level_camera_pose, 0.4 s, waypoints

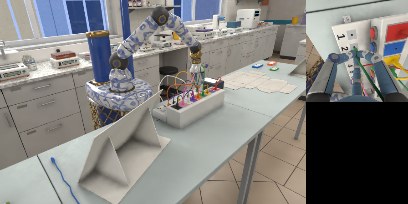R 279 478 1253, 8 99 -11, 4 -11 -99, 3, tips 0 -11 146, 7 4 147, -7 4 146. Base. Camera 593, -2 42 91, 100 4 0
R570619563508599489504489401003t500500500i500500500m500500500 B500500500

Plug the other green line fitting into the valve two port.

R570620563508599489504489401000t500502499i499498499m502499499
